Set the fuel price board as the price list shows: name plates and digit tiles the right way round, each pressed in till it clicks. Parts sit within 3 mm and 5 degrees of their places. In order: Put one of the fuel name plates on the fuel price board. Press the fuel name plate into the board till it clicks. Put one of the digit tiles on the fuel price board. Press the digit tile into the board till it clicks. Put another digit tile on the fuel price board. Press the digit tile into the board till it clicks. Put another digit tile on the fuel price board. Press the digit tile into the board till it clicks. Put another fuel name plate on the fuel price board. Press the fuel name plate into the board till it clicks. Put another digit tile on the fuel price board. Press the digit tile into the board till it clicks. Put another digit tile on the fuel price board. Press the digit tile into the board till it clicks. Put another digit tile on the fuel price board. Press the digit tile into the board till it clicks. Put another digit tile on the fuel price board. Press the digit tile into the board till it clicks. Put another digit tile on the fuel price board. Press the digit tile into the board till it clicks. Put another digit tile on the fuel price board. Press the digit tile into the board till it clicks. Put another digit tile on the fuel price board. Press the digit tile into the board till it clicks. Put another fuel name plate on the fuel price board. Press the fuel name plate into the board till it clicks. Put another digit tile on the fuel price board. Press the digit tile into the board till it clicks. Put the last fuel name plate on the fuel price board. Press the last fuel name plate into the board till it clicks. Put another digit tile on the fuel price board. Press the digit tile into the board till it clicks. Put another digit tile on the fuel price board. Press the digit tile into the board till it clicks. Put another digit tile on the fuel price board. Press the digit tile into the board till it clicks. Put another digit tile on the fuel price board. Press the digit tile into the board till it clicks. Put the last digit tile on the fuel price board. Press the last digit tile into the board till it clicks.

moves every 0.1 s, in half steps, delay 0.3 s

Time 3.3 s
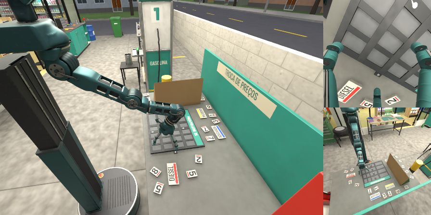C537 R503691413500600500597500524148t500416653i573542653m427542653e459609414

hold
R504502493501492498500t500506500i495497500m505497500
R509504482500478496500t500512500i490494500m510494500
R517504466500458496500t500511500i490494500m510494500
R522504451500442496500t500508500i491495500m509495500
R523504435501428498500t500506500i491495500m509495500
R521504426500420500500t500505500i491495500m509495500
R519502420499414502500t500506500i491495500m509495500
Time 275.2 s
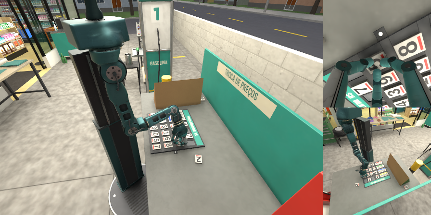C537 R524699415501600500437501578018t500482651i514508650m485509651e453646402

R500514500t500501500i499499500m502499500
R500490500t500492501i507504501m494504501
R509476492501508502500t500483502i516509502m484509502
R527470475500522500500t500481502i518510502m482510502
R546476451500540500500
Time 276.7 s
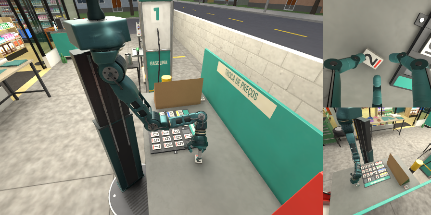C537 R549694389500600500508500600058t500463652i532519652m468519652e485638402

hold
R500500500
R500512500
R500534500
R498546501
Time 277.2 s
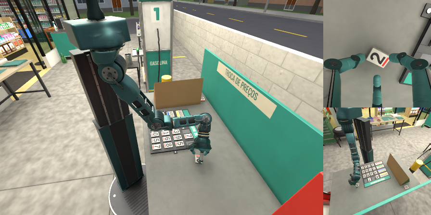C537 R551694386500600500516500599058t500463652i532519652m468519652e488636401

R499540502
R499524502
hold
hold
hold
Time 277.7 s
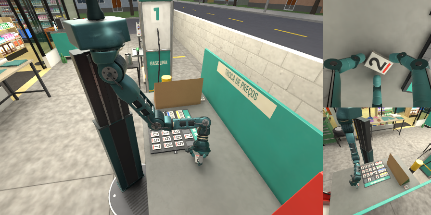C537 R551701386500600500515500599058t500463652i532519652m468519652e489635401

Rt500506500i495497500m504498500
Rt500510500i492495500
Rt500505500i496498500m504497500
Rt500505500i496498500m504498500
Rt500501500i497498500m504497500
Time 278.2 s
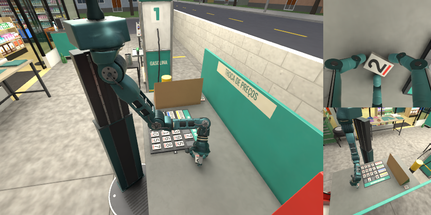C537 R551703386500600500515500599052t500466652i530517652m470518652e489635401

Rt500503499i496498499m504498499
Rt500506498i493496497m507496497
hold
R500496500
R500484500
R500472500
R501460498
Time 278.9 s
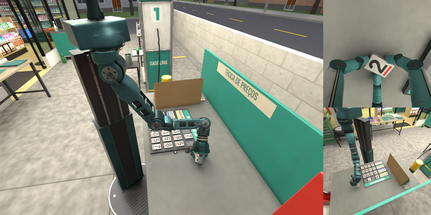C537 R551703386500600500515500599043t500472652i525515652m473516652e489635401

R500466500
R500480500
hold
hold
hold
